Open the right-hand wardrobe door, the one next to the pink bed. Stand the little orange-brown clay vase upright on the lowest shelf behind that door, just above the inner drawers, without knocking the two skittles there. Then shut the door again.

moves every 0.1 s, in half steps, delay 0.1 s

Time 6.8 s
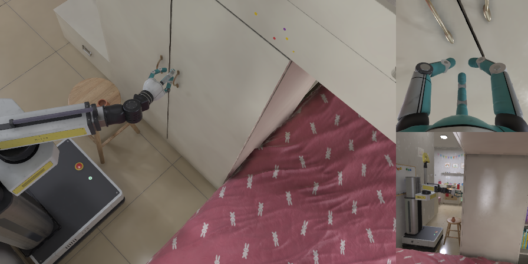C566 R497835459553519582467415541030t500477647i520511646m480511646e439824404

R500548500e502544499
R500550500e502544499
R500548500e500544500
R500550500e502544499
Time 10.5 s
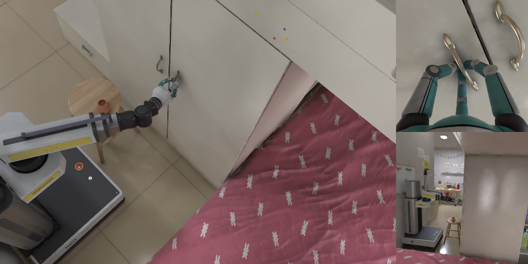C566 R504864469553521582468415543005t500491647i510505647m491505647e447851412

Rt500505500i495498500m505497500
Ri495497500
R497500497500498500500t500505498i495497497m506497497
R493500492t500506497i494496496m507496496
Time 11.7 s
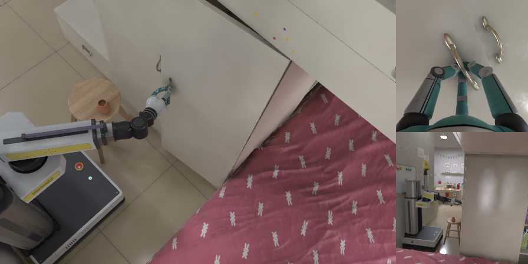C566 R495864455544521588463416539000t500495647i505503647m494504647e443851398

R462500424501484502500
R463500415501484502500t500513493i485491490
R466500406500484500500
R471500400500486500500t500514492i483490489m518489488
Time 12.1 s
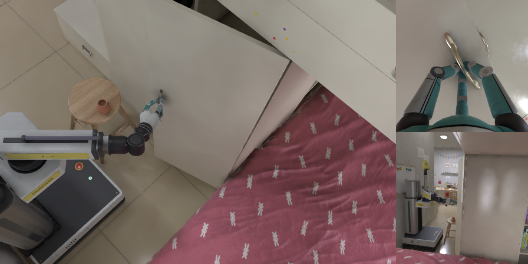C566 R486864438533521592459415534000t500494647i506504647m494504647e441851382

R474500397500488500500t500517490i480488486m520488485
R480500397500490500500t500519488i477487483m523486482
R486502397500492500500t500521487i475485480m526484479
R492502395500494500500t500523485i473484477m528483476
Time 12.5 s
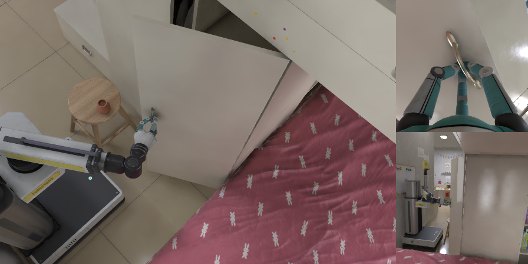C566 R481864416526521594457415531000t500495647i505504647m495504647e440851364

R500500394500494500500t500525483i471482474m530482473
R507500394
R513502394500498500500
R517502395500498500500
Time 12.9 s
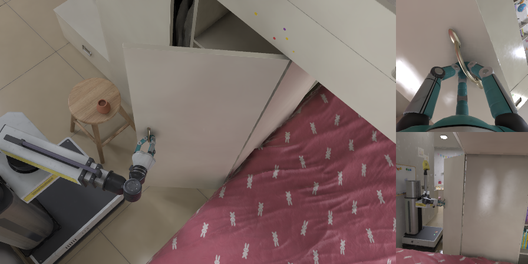C566 R481864393523521595456415530000t500495647i505504647m495504647e443851345

R524502397
R527500400i471482474
R530500408
R531500418
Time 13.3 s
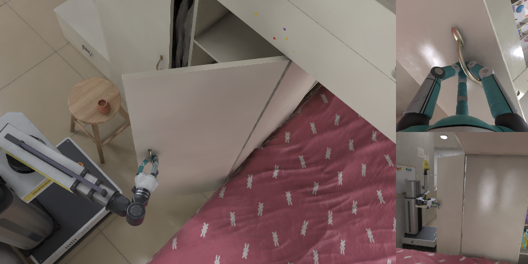C566 R486864372523521595455415529000t500495647i505504647m495504647e450851327

R531502428t500522485i474484477m527483476
R528502440t500516490i481489485m520488484
R526500447t500509494i489494492m512493491
R527500449500502500500t500502498i496498498m504498497
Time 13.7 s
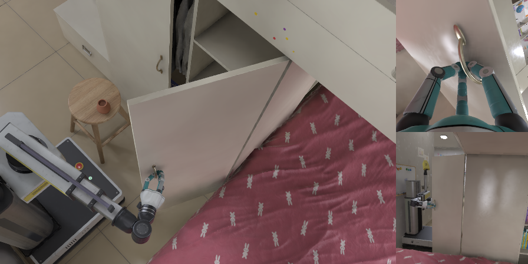C566 R492864358523521595455415529000t500495647i506504647m495504647e457851314

R530500450i496498498
R531500449500502500500i496498498
R533500453
R531500456500502500500
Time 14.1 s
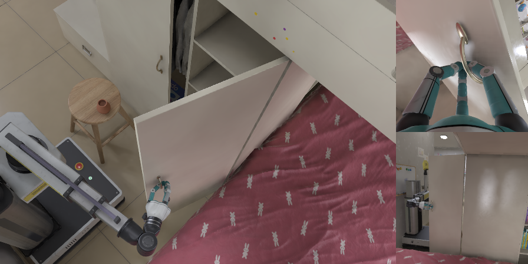C566 R498864347524521595456415530000t500494647i507505647m494505647e464851304

R527500461
R523500469500502500500
R516500480
R511500488500502500500
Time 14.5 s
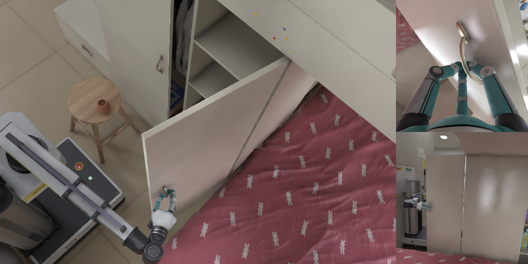C566 R503864340525521595456415530000t500494647i507505647m494505647e468851298

hold
hold
hold
hold
R501500496t500502498i497499498m504498498
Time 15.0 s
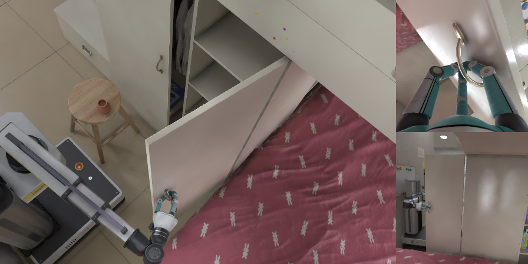C566 R504864340526521594456415531000t500494647i507505647m494505647e468851298

R503500491t500500499i499500499m502499499
R502500489t500494500i504503500m496503500
R501500491t500496500i502502500m497502500
R503500495t500494500i505503500m495504500
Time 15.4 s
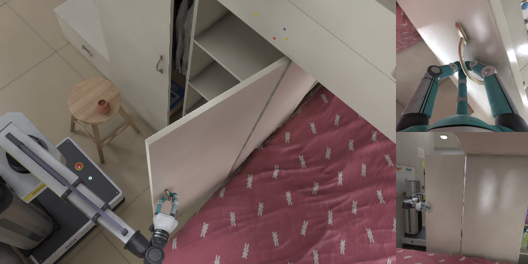C566 R504864338526521594456415531005t500489646i509506647m492506647e469851296

R501500496t500493500i506504500m493504500
R496502489500502500500t500491500i508505500m491504500
R490506482498504501500t500491500i508504500m491504500
R486516471492506503500m494503500
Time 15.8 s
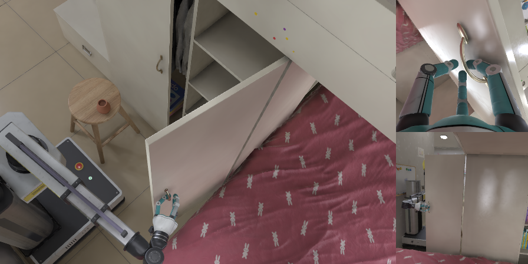C566 R503864335527522594457416532023t500480646i516511647m483510647e468851294

R485526461489508504500m497501500
R479536456483508506500
R469548458477504506500
R459560465470500506500t500501500i500499500
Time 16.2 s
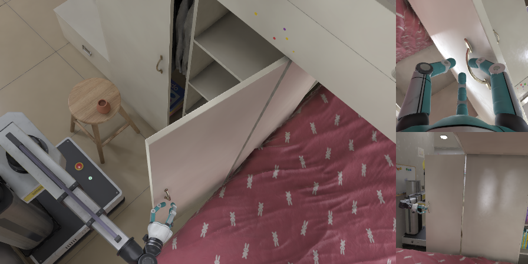C566 R499872326530534589462419544029t500477646i519512647m481511647e462851289

R449566473465496508500
R440566480463496508500
R437564489463494508500
R433564502462494506500
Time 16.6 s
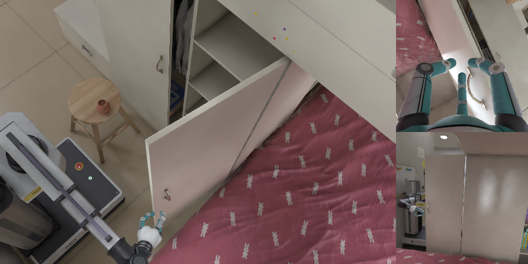C566 R486886322525558578465431563028t500478646i519511647m481511647e453851292

R432560512462492506500
R431554534464492506500
R436550553464492506500
R445544575466494505500
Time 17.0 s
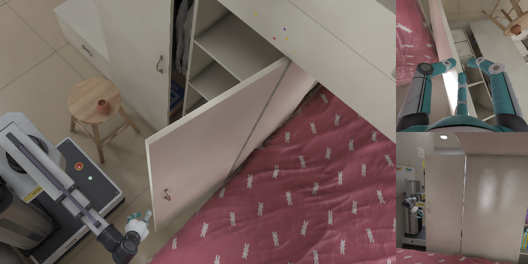C566 R472899328519577561463448577028t500478646i519511647m480511647e442851308

R463538591470496504500
R481528601475500502500
R497522604479502501500
R512516606481504500500
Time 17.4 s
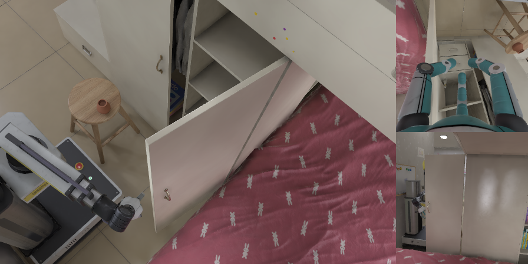C566 R467905348517588545464464586028t500478646i519511647m480511647e436851335

R523512606485506499500
R529508604487508500500
R533506603489508499500t500498500i502501500m499501500
R537506604491510499500t500494500i505503500m496502500
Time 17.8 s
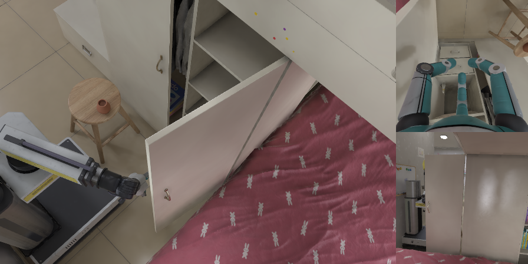C566 R473908371518592534468473591029t500478646i519511647m480511647e438851358

R535504602493514498500t500491500i508504500m493504500
R533504603495518497500t500489500i510505500m491505500
R527502605497520497500t500489500i510506500m490506500
R523500606497522497500t500489500i510506500m489506500
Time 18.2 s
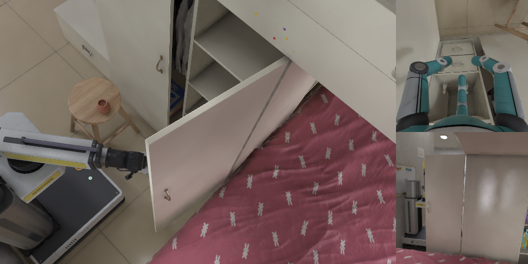C566 R480909393523594526479478595050t500466646i529516647m472516647e441851379

R517498606499526496500t500489500i510506500m489506500
R511496608501530496500t500488500i511506500m489506500
R505496608501532496500t500488500i511506500m489506500
R499494608500532494500t500488500i511507500m489506500
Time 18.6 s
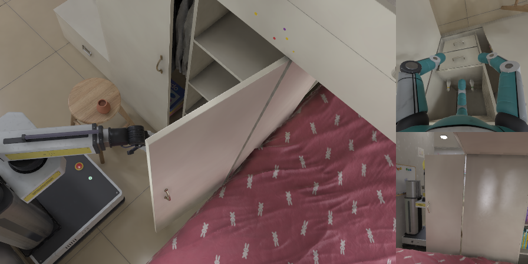C566 R483909416530593519499480598078t500452646i540523647m460523647e440851400

R495492603501534491500t500489500i511506500m489506500
R491492592503532491500t500491500i508505500m492505500
R491494575502526493500
R494496551501518496500
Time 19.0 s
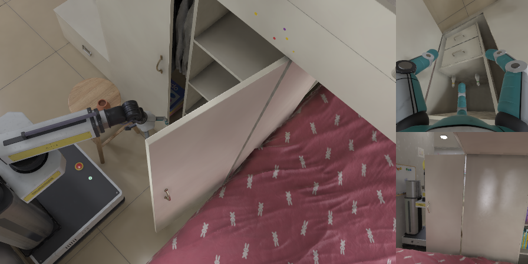C566 R482907435539591511520480596102t500441646i551529647m449529647e435851419

R495498529501512497500
R498498511
hold
hold
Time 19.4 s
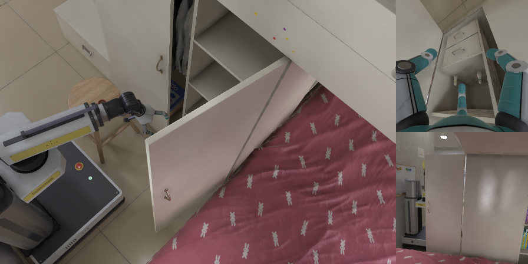C566 R482907439541591509525479594103t500440646i551530647m449530647e434851423

R500500500
R500506500e498508501
R500518500e498518501
R500530500e498532501
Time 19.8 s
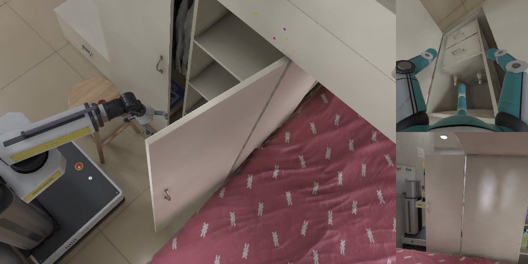C566 R481908439541591509525479594103t500440646i551530647m449530647e434853423

R500542500e500538500
R500552500e504544501
R500558500e507546502
R500554500e503544501
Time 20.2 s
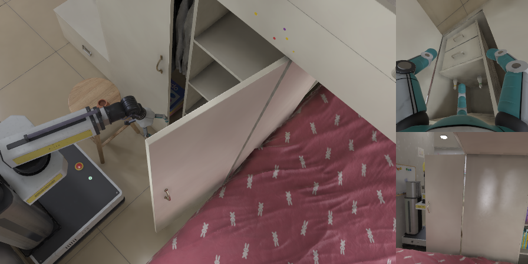C566 R481918439540591509525479595103t500440646i551530647m449530647e434862423

R500554500501500496500e500544500
R500552500e500544500
R500554500e502544499
R500554500e502544499
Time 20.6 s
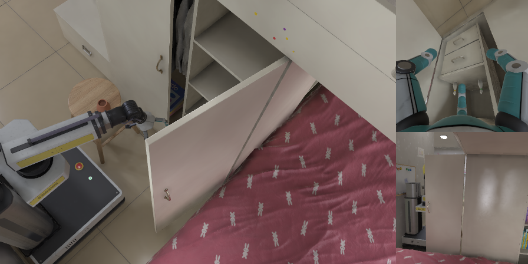C566 R481928439540591509525479595103t500440646i551530647m449530647e434872423

R500554500e503544501
R500554500e502544499
R500554500e503544501
R500554500e502544499
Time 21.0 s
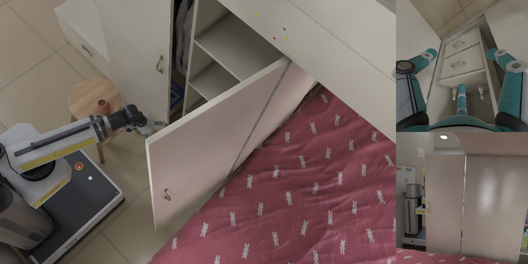C566 R481938439540591509525479595103t500440646i551530647m449530647e434882423

R500554500e502544499
R500548500e497544499
R500538500e493542498
R500524500e496526499
